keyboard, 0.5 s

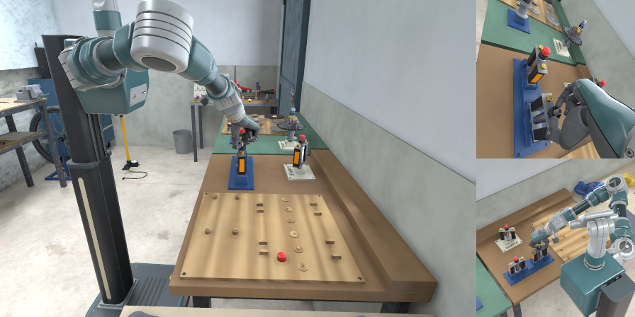R 17 325 876, 0 100 -1, 60 1 80, 8, tips 17 30 106, 18 63 108, 6 43 66, -10 40 58, -21 39 53. Base. Camera 440, 0 38 92, 100 -1 0

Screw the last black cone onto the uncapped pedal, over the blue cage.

> a1 s1 e51 x8 middle 0 1 -1 ring 0 1 -1 little -1 2 -2
